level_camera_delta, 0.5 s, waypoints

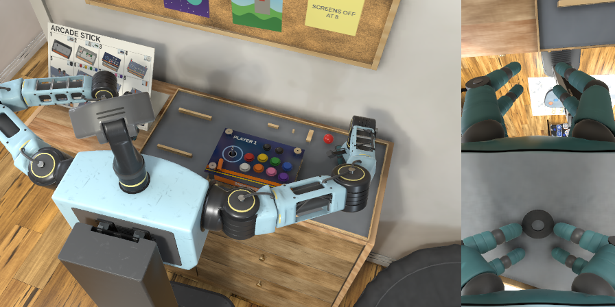R 374 1224 828, 0 100 0, -22 0 98, 34, tips 18 -25 110, 19 25 110, -19 25 110, -19 -25 109. L -354 1066 849, 0 100 0, 90 0 -43, 44, tips 18 30 131, 19 -30 132, -19 -30 131, -19 30 131. Base. Camera 1227, -1 81 59, 100 1 0

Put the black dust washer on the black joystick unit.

R500500500500500500474t500510500i500491500m500492500r500509500 L499500500500500500501t500500500i500500500m500500500r500500500 B500500500
